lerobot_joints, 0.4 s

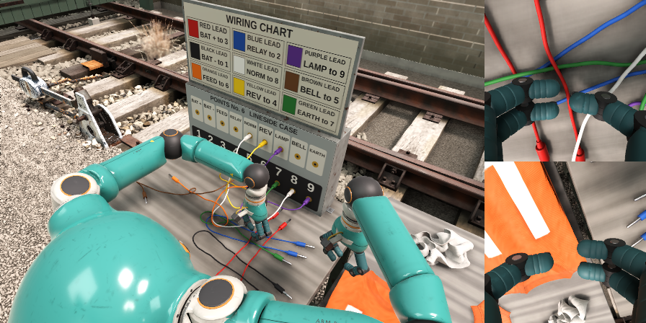R joints 109 102 -71 121 110 -93 -25, 398 -340 1003, 0 0 -100, 34 94 0, 21, tips 0 -19 130, 12 18 131, -12 19 130. L joints 106 30 -73 96 -93 90 161, 436 -51 869, -1 -1 -100, 29 96 -1, 8, tips 0 12 127, 12 -13 129, -12 -13 129. Torso joints 415. Base. Camera -148 -447 1705, 63 48 -62, 61 -79 1
{"right_j1.pos": 109.1, "right_j2.pos": 101.9, "right_j3.pos": -71.3, "right_j4.pos": 120.6, "right_j5.pos": 110.0, "right_j6.pos": -93.0, "right_j7.pos": -25.0, "right_grip.pos": 16, "right_thumb_x.pos": 0.0, "right_thumb_y.pos": -19.3, "right_thumb_z.pos": 129.5, "right_index_x.pos": 11.5, "right_index_y.pos": 18.5, "right_index_z.pos": 130.7, "right_middle_x.pos": -11.5, "right_middle_y.pos": 18.6, "right_middle_z.pos": 130.4, "left_j1.pos": 106.3, "left_j2.pos": 29.7, "left_j3.pos": -72.7, "left_j4.pos": 95.5, "left_j5.pos": -92.8, "left_j6.pos": 90.3, "left_j7.pos": 161.4, "left_grip.pos": 6, "left_thumb_x.pos": 0.0, "left_thumb_y.pos": 12.2, "left_thumb_z.pos": 127.0, "left_index_x.pos": 11.5, "left_index_y.pos": -12.7, "left_index_z.pos": 128.9, "left_middle_x.pos": -11.5, "left_middle_y.pos": -12.9, "left_middle_z.pos": 128.6, "t1.pos": 414.5, "forward.pos": 0.0, "left.pos": 0.0, "turn_left.pos": 0.0}

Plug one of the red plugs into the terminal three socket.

{"right_j1.pos": 109.1, "right_j2.pos": 101.9, "right_j3.pos": -71.3, "right_j4.pos": 120.6, "right_j5.pos": 110.0, "right_j6.pos": -93.0, "right_j7.pos": -25.0, "right_grip.pos": 16, "right_thumb_x.pos": 0.0, "right_thumb_y.pos": -19.2, "right_thumb_z.pos": 129.5, "right_index_x.pos": 11.5, "right_index_y.pos": 19.1, "right_index_z.pos": 131.0, "right_middle_x.pos": -11.5, "right_middle_y.pos": 19.0, "right_middle_z.pos": 131.2, "left_j1.pos": 104.7, "left_j2.pos": 29.3, "left_j3.pos": -73.9, "left_j4.pos": 95.3, "left_j5.pos": -94.6, "left_j6.pos": 88.8, "left_j7.pos": 161.1, "left_grip.pos": 4, "left_thumb_x.pos": 0.0, "left_thumb_y.pos": 10.3, "left_thumb_z.pos": 129.1, "left_index_x.pos": 11.5, "left_index_y.pos": -10.4, "left_index_z.pos": 130.4, "left_middle_x.pos": -11.5, "left_middle_y.pos": -10.2, "left_middle_z.pos": 130.6, "t1.pos": 414.5, "forward.pos": 0.0, "left.pos": 0.1, "turn_left.pos": 0.0}
